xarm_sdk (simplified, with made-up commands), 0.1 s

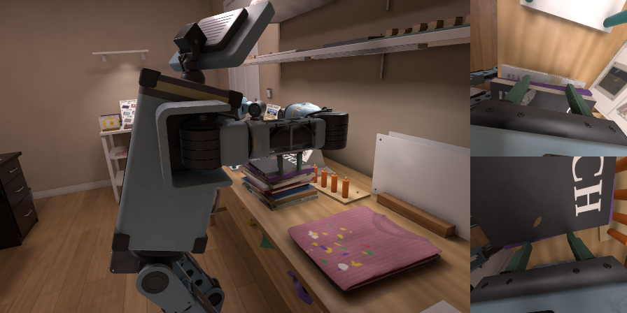R 427 69 142, -1 -3 -100, 100 3 -1, 70. L 420 364 142, 0 2 -100, 100 2 1, 70. Base. Camera -58 -809 535, 27 91 -31, 95 -31 -7
right.set_servo_cartesian([427.2, 69.3, 142.3, -179.7, 1.5, 91.5])
right.set_gripper_position(540)
left.set_servo_cartesian([419.7, 363.9, 142.3, 179.7, -1.2, 91.4])
left.set_gripper_position(544)
base.move(0.0, 0.0, 0.0)

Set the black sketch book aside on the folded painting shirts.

right.set_servo_cartesian([427.5, 77.8, 142.3, -179.7, 1.5, 91.5])
left.set_servo_cartesian([419.4, 355.4, 142.3, 179.7, -1.2, 91.4])
